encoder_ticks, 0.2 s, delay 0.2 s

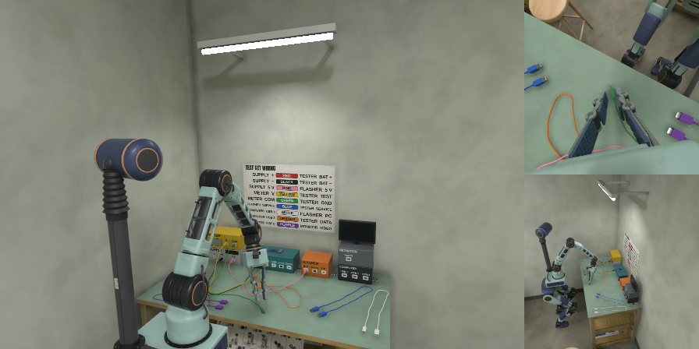R joints 4 27 1 112 -20 58 146, 404 -97 811, -27 -26 -93, -70 72 0, 20. Torso joints 234. Base. Camera -755 -580 1510, 92 37 -15, 37 -93 -3
2098,2357,2065,3323,1826,2703,3707,20,234,0,0,2048

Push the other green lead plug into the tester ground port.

2096,2367,2062,3321,1824,2698,3711,20,234,0,0,2048
